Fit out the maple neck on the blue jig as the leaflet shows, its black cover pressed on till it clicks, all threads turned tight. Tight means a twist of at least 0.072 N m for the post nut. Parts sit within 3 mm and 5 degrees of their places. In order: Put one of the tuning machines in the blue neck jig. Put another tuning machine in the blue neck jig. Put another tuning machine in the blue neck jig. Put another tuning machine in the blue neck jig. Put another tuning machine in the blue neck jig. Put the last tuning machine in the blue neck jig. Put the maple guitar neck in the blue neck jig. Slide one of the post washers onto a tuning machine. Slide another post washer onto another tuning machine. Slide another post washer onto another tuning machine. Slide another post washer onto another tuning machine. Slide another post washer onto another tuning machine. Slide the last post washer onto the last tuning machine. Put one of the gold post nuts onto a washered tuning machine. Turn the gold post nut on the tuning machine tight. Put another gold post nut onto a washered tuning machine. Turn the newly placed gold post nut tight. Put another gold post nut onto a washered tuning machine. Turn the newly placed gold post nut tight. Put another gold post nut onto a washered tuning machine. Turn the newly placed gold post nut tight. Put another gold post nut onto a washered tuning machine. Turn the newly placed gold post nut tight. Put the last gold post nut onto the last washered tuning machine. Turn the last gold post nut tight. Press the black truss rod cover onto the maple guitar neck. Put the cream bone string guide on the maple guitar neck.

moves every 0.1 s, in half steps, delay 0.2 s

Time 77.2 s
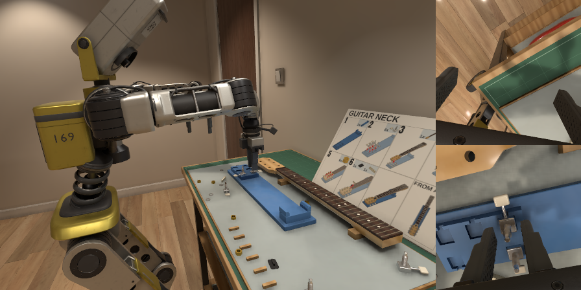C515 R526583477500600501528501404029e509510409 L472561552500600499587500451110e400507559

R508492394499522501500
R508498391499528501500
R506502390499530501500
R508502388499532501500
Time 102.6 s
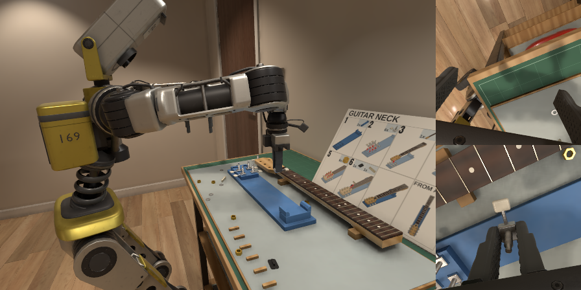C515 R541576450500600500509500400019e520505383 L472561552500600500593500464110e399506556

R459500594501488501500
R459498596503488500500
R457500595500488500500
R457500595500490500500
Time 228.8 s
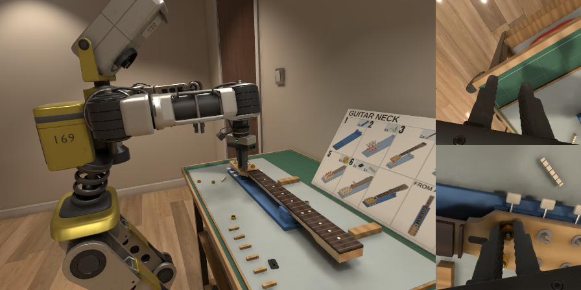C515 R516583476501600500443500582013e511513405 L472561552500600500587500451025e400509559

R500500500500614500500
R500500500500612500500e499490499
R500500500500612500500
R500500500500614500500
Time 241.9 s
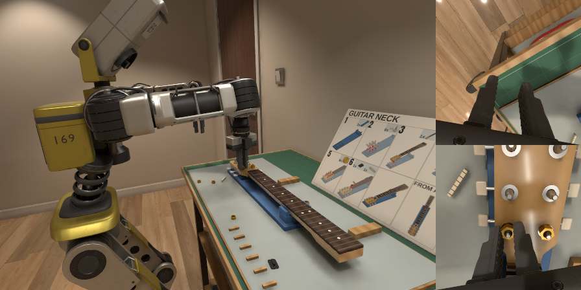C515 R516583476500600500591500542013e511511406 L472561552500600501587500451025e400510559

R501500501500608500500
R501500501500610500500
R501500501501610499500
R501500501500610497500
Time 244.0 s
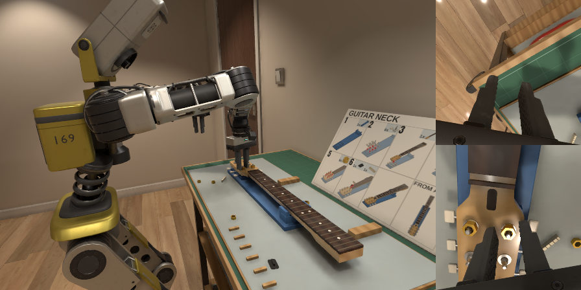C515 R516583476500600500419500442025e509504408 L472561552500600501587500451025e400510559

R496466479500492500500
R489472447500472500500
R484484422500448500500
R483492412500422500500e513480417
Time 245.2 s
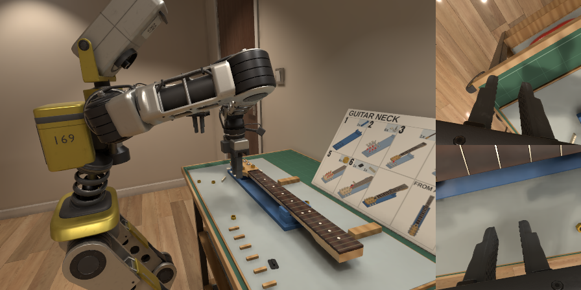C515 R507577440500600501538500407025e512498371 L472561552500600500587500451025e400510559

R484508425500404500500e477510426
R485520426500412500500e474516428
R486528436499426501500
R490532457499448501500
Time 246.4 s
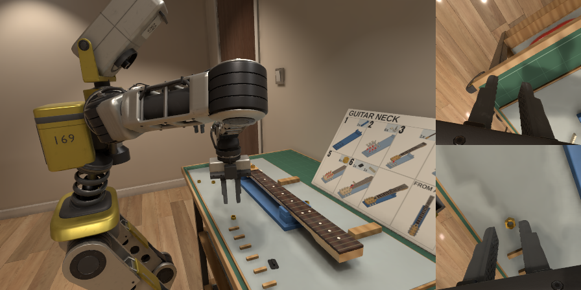C515 R501586413500600500600500502025e504505345 L472561552500600500587500451025e400510559

R500536494e502524496
R500524497e500524497
R501512499
R500504500
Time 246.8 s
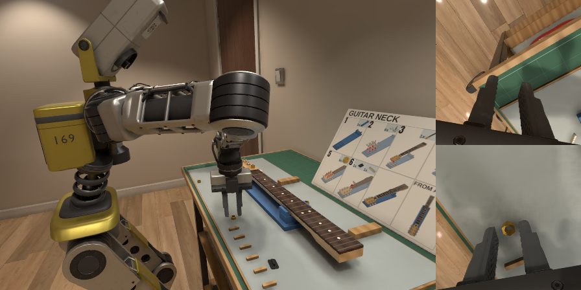C515 R501594410500600499600500504025e504509345 L472561552500600501587500451025e400510559

hold
hold
R500500500500500500475
hold
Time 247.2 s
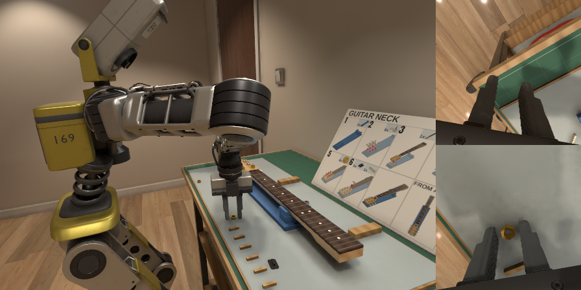C515 R501596410500600499600500504025e504511345 L472561552500600501587500451025e400510559

hold
hold
R500496500
R500480500
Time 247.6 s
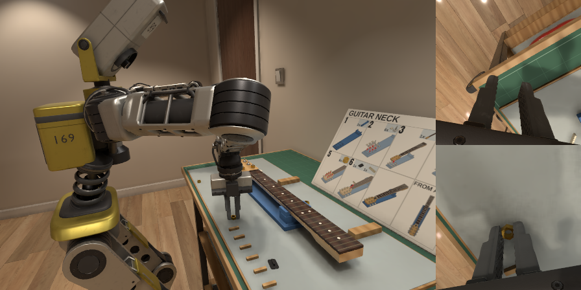C515 R501596410500600499600500504013e504511345 L472561552500600501587500451025e400510559

R501458501
R503434506
R504422516500496500500
R511432547500480500500
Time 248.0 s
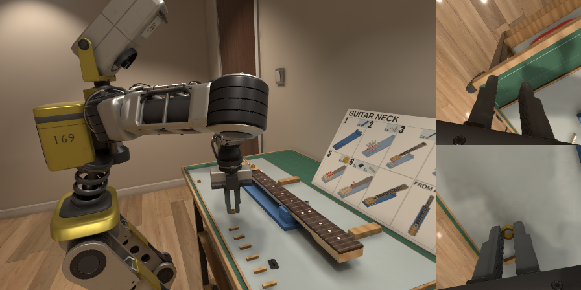C515 R501589410500600500600500503013e503509344 L472561552500600501587500451025e400510559

R520452580499458501500
R525474597499434501500e538474599
R525490603500416500500e532484601
R525496600503406500500e524498598
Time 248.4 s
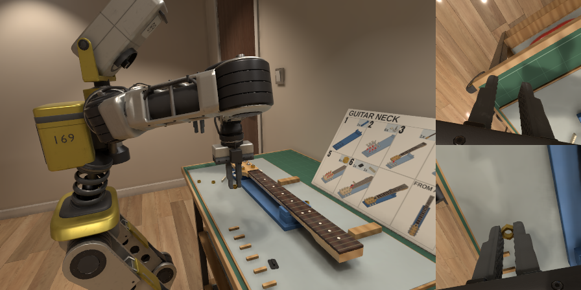C515 R505576423500600499596500527013e507503351 L472561552500600501587500451025e400510559

R525496597503402500500
R524496593501402501500
R523496588500402500500
R523498588501400499500
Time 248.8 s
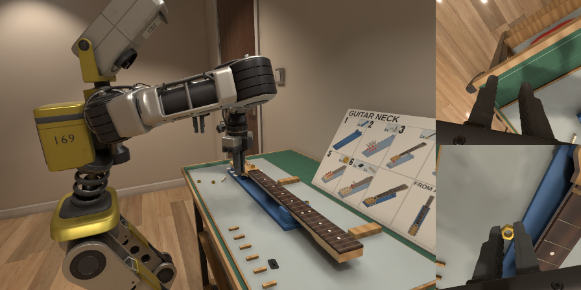C515 R511575445500600500555500584013e513501373 L472561552500600501587500451025e400510559

R524498590503400500500
R525496594501402501500
R525496597500404500500
R523496591501418499500
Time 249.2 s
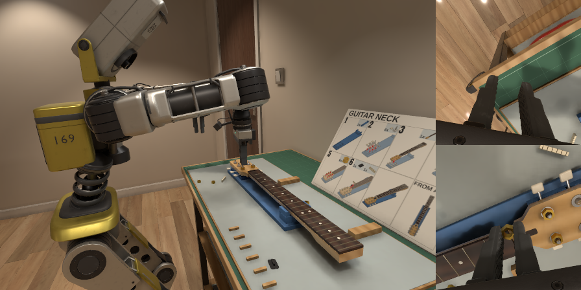C515 R516574465500600500482500598013e513505392 L472561552500600501587500451025e400510559

R522498581501434499500
R518498563501454499500
R513498543501472499500
R508500523
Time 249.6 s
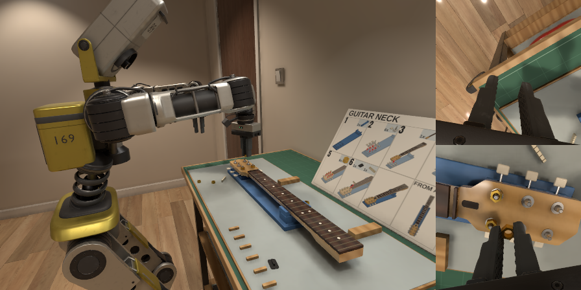C515 R521573484499600500431500572013e508509412 L472561552500600501587500451025e400510559

hold
R503500500500500500500
hold
hold
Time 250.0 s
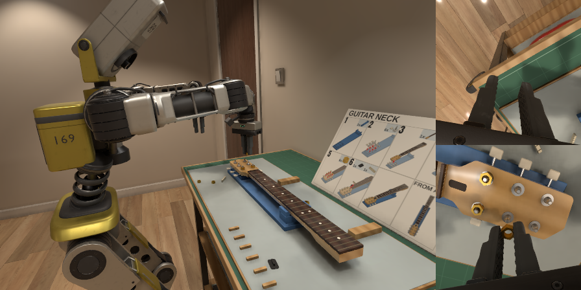C515 R523573489500600500425500566013e505511419 L472561552500600501587500451025e400510559

R500516500
R501530501499500499500
R504536502
R503536500
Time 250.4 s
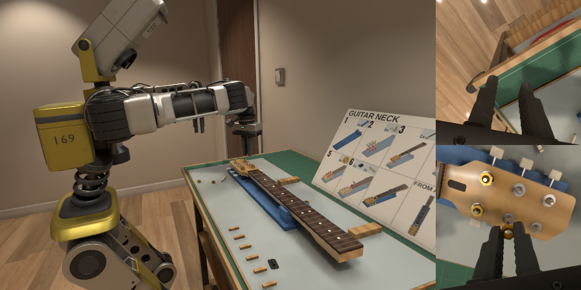C515 R523575489500600500425500566013e505511419 L472561552500600501587500451025e400510559

R501530499
R500520500
hold
hold
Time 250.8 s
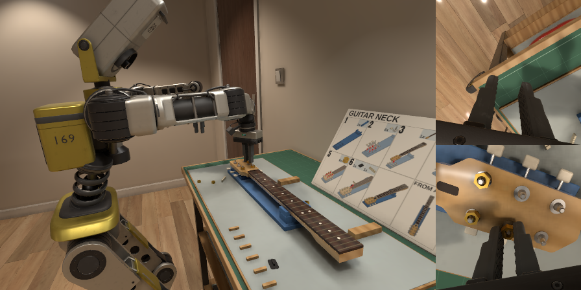C515 R523582489500600500425500566013e504515420 L472561552500600501587500451025e400510559

hold
R500504500500548500500
R500504500500594500500
R501504501500610500500e498490504
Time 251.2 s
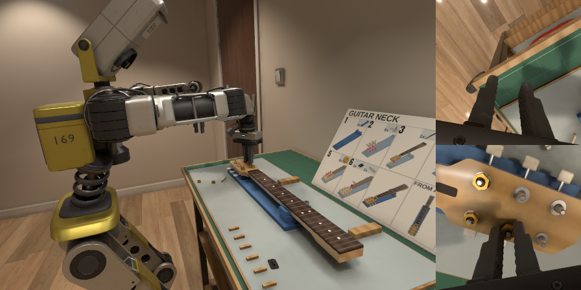C515 R523582489500600500428500570013e504516420 L472561552500600501587500451025e400510559

R501504501500612500500
R500504500501612499500
R500504500501612499500
R501504501500612500500
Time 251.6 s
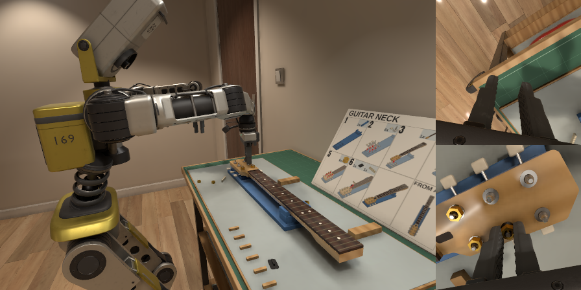C515 R523582489500600500503500600013e504514421 L471561552500600501587500451025e400510559

R501504501500612500500
R501504501500612500500
R501504501500612500500
R501504501500614497500
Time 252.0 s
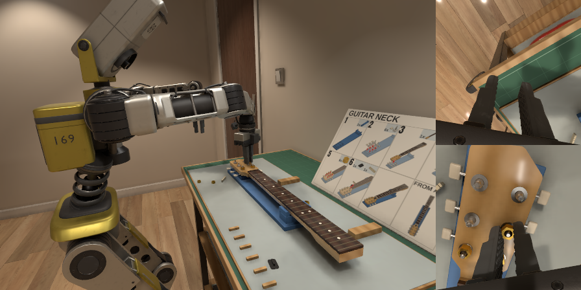C515 R523582489500600500577500563013e504514421 L471561552500600501587500451025e400510559

R501504501500614497500
R501504501501612499500
R501504501500612500500
R501504501500612500500
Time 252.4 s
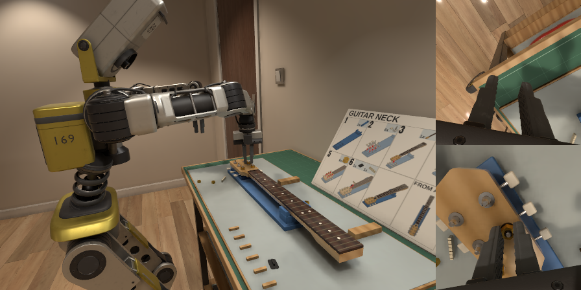C515 R523582489500600500599500483013e504513421 L471561552500600501587500451025e400510559

R501504501500612497500
R501504501500612497500
R501504501500612500500e496488507
R501504501500612500500
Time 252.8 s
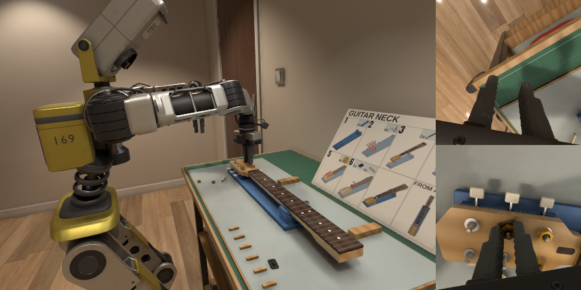C515 R523583489500600500552500415013e504512421 L472561552500600501587500451025e400510559

R501504501500612497500
R501504501500612497500
R501504501500612500500
R501504501500614500500
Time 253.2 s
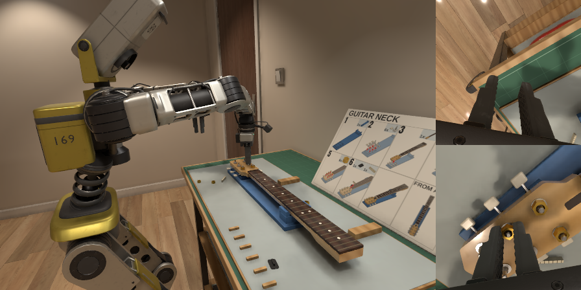C515 R523583489500600500470500405013e503509422 L471561552500600501587500451025e400510559

R501504501499612499500
R500504500500612500500
R500504500501604499500
R500504500500566500500
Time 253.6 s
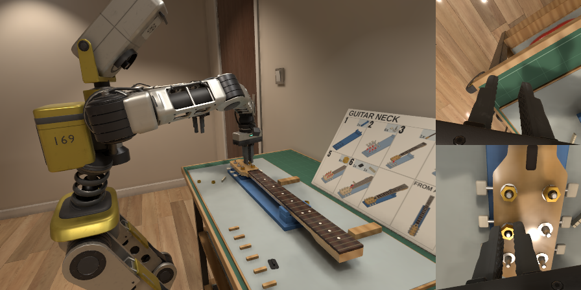C515 R523583489500600500408500460013e502508423 L472561552500600501587500451025e400510559

hold
R500504500500504500500
hold
hold
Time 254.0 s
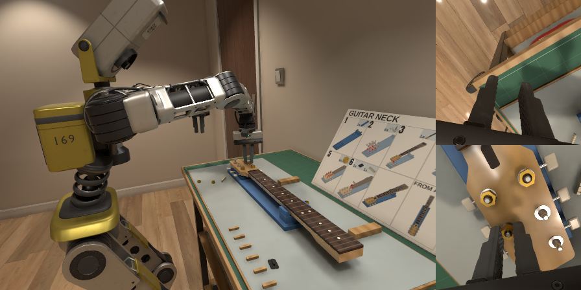C515 R523583489500600500400500498013e502507423 L472561552500600501587500451025e400510559

R500500500
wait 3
R500500500500500500510
R500500500500500500508
R500500500500496500500
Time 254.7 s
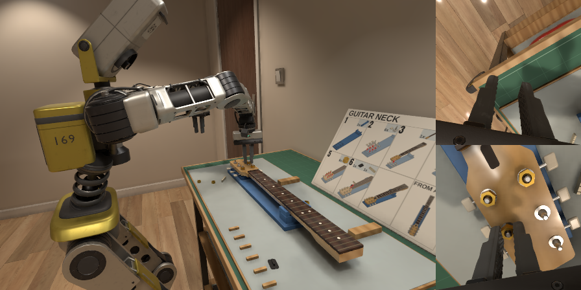C515 R523583489500600500400500498016e502506423 L472561552500600501587500451025e400510559

R500502500500462500500
R500504500500416500500
R503502500500392500500
R500500500499388501500
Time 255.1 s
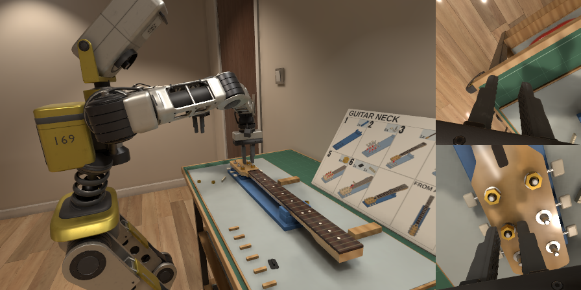C515 R523583489500600500403500477021e502507423 L472561552500600501587500451025e400510559

R500500500499386501500
R500500500500386500500
R500500500500388500500
R500500500500386500500
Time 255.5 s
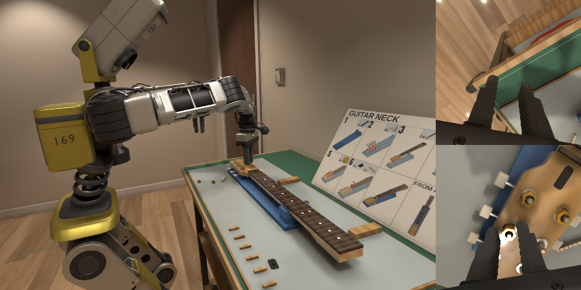C515 R523583489500600499455500411021e503509423 L472561552500600501587500451025e400510559

R500500500501386501500
R500500500501388501500
R500502500500388500500
R500500500500386500500
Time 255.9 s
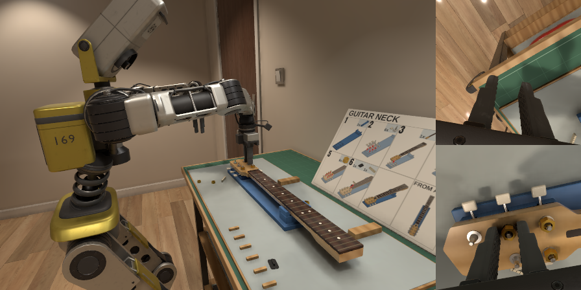C515 R523583489500600500539500408021e503511422 L472561552500600501587500451025e400510559

R500500500500386500500
R500500500500386500500
R500500500500386500500
R500500500499386501500
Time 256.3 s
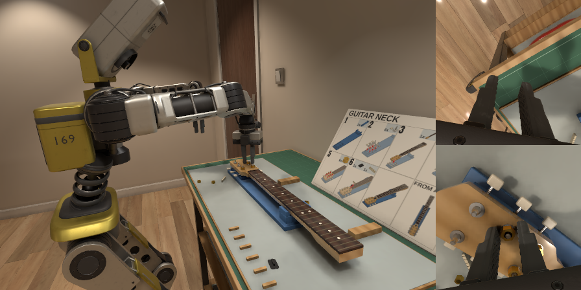C515 R523583489501600500596499470021e504513421 L472561552500600501587500451025e400510559

R500500500500388503500
R500500500501388501500
R500500500500386500500
R500500500500386500500
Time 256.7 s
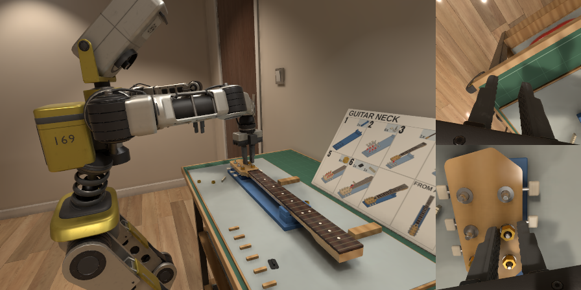C515 R523583489500600500584500554021e504514421 L472561552500600500587500451025e400510559

R500500500500386500500
R500500500500386500500
R500500500499388501500
R500500500499390501500
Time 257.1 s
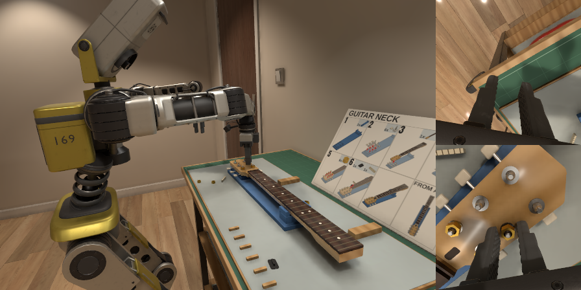C515 R523583489501600500512500599021e504515420 L472561552500600501587500451025e400510559

R500500500500426500500
R500500500500472500500
hold
hold
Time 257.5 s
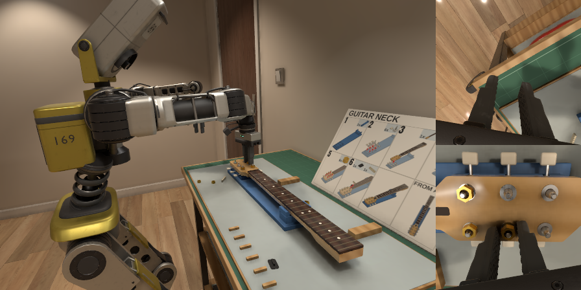C515 R523583489501600500449501586021e504516420 L472561552500600501587500451025e400510559

R500500500500500500479
hold
hold
hold
